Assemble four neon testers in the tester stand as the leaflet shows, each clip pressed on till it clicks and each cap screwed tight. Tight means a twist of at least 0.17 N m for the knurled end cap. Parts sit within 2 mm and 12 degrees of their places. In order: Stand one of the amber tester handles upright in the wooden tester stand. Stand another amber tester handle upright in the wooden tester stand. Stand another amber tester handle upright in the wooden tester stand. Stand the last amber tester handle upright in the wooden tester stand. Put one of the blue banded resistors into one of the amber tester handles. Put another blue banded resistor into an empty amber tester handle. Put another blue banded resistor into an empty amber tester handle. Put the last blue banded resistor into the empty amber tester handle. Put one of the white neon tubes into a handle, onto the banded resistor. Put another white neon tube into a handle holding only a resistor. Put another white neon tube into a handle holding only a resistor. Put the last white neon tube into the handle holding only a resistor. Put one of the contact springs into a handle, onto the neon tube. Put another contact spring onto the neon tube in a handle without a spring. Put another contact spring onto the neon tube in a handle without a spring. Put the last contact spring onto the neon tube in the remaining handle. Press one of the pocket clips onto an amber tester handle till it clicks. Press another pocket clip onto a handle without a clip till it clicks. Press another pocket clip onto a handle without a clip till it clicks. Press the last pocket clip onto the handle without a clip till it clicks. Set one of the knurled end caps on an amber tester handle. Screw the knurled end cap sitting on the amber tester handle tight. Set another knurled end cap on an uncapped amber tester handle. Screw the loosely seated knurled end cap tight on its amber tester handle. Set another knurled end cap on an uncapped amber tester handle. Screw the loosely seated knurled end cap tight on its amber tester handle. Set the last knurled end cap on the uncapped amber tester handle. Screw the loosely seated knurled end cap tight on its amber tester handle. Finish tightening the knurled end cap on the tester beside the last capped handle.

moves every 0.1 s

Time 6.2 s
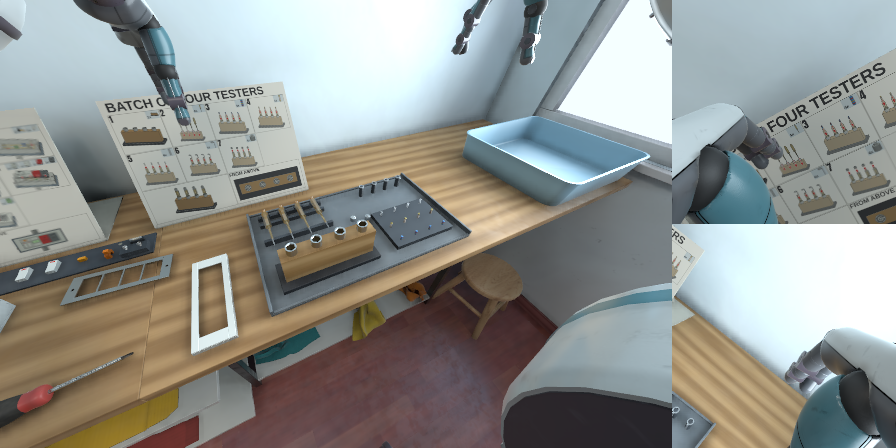C545 R578519390500600499446501584119t521486652i530630654m506630655e653538310 L425536365500600500553500415119t522514652i530370654m506370654e372521256 E468545

hold
R500497500 L500497500e501506502
R500491499e501492499 L500491499e505511507
R501483499e501484498 L501483499e508511509
R501477499e502475496 L501476499e511506510
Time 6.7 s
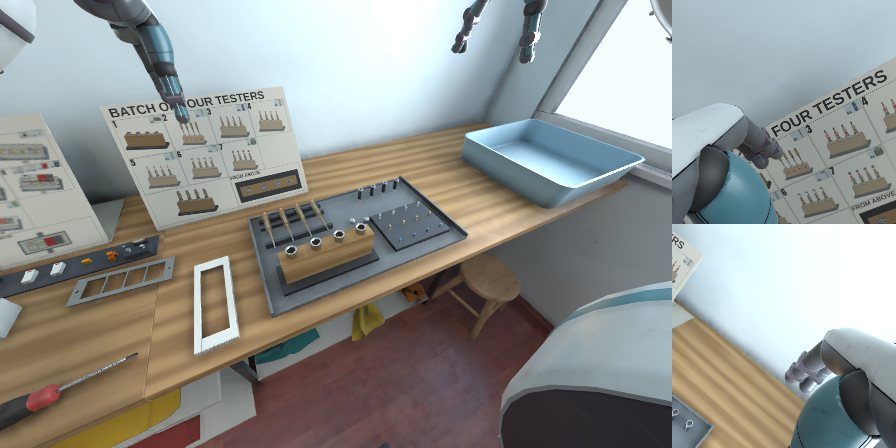C545 R578518391500600499446500584119t521486652i530630654m506630655e653538310 L424535365500600500553500415119t522514652i530370654m506370654e374527258 E468545

R501471499e504467494 L500471500e512500510
R500473499e504469494 L500474500500500501500e511498509
R500480500e503477496 L500481500e508496505
R499481501e503478496 L500481500e508494504
R500479501e503474495 L500478501e509491504
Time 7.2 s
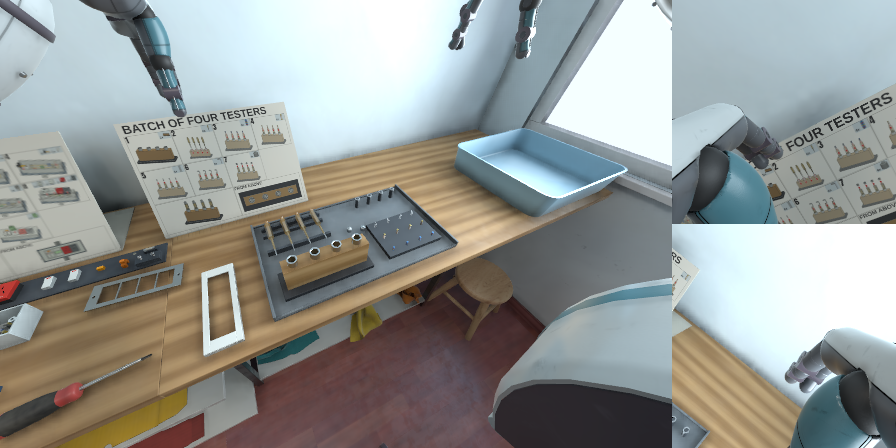C545 R576516393500600499446501584119t521486652i530630654m506630655e653534310 L423533367500600500553500415119t522514652i530370654m506370654e377537264 E468545

R500475500501500501500e503471494 L500477500e510491505
R500480499e502477496 L500480499e508492504
R500483500e502481497 L500484500e507494503
R500483501500500500500e501479497 L500484501e508495504
R499482502e502476497 L500483501e510496505
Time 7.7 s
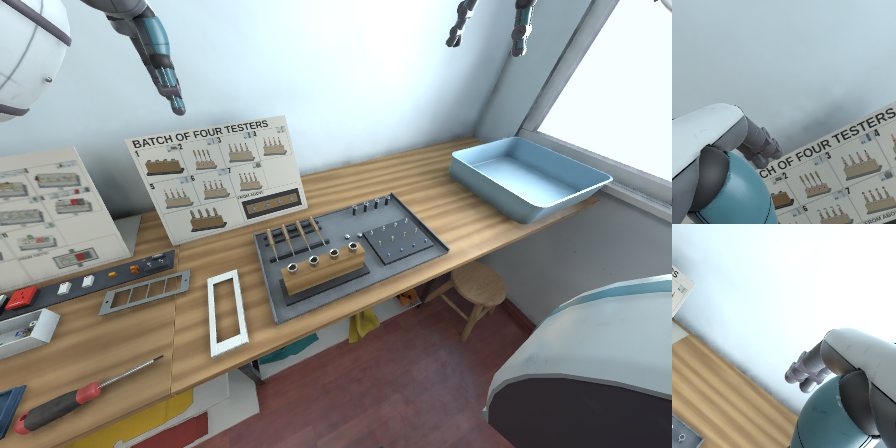C545 R575516395499600500446500584119t521486652i530630654m506630655e653531309 L422533369500600500553500415119t522514652i530370654m506370654e380544269 E468545

R499485501e501478497 L500486501e512499506
R499491501e501486499 L500492501e512505505
R500497500500500500500e500496500 L499499501499500500500e509509504
Re500500501
R500502501
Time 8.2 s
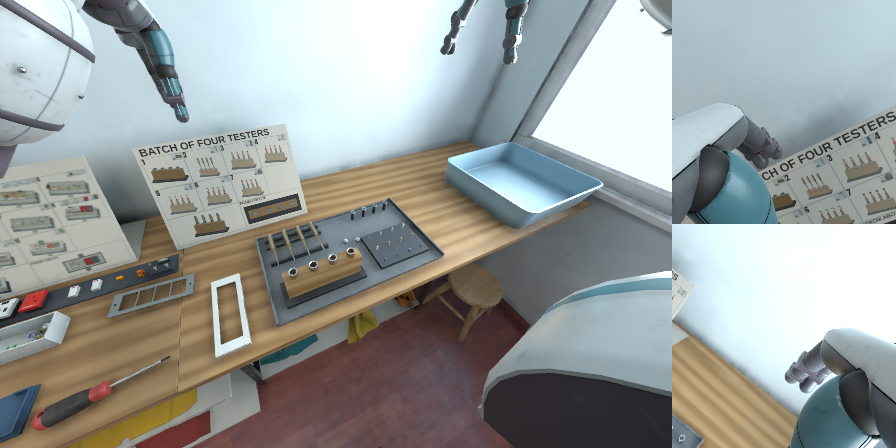C545 R574519397500600499446501584119t521486652i530630654m506630655e653531310 L421537371500600499553499415119t522514652i530370654m506370654e384551272 E468545

hold
hold
hold
B496497498
L500500500 B489492496
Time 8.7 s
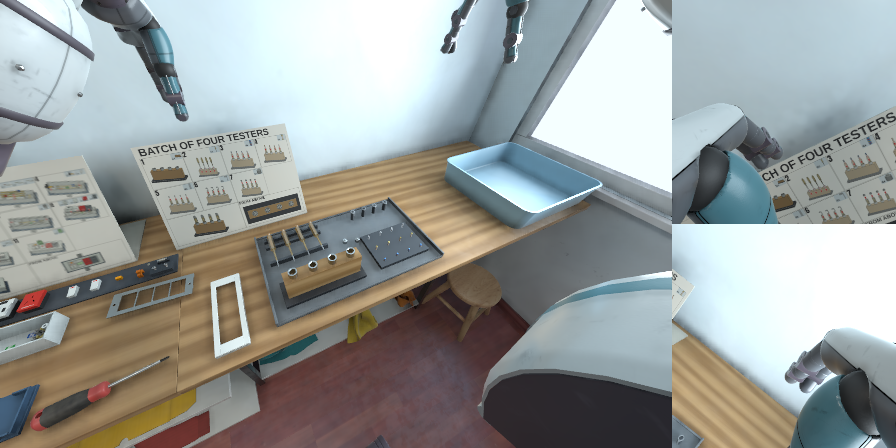C545 R574519397500600499446501584119t521486652i530630654m506630655e653531310 L421537371500600499553499415119t522514652i530370654m506370654e384551272 E468545

B479484492
B470478489
B462472485
B456468483
B452466482
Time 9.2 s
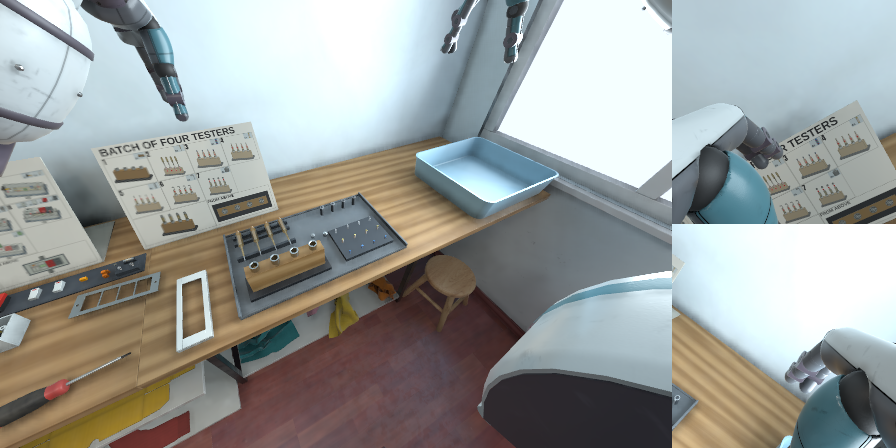C545 R574519397500600499446500584119t521486652i530630654m506630655e649530312 L421536371500600499553499415119t522514652i530370654m506370654e381551272 E468545

B450464482
B450464481
B451465481
B455468483
B460472485
